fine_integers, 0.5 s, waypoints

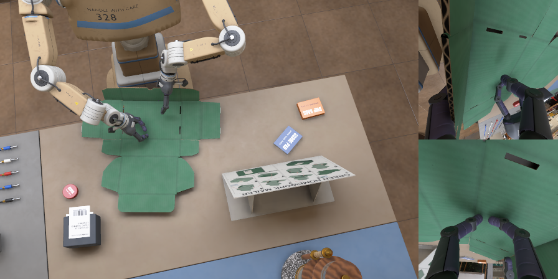R 438 -18 22, 2 44 -90, -100 -1 -3, 10, tips 0 -18 146, 0 8 142. L 355 68 63, 37 -32 -87, 93 10 35, 63, tips 0 31 146, 0 -49 147. Base. Camera 1040 119 1545, -32 7 -94, 20 98 1
43779,-1788,2205,-19727,19488,4240,955,0,-1845,14643,0,769,14211,35524,6823,6342,18283,18989,338,6338,0,3139,14643,0,-4859,14708,0,0,0

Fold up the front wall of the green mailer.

43007,-1724,1199,-19832,19533,4368,6106,0,-1926,14579,0,5972,14820,36507,6472,6410,17863,19059,543,1272,0,3220,14582,0,325,13574,-28,-11,-1
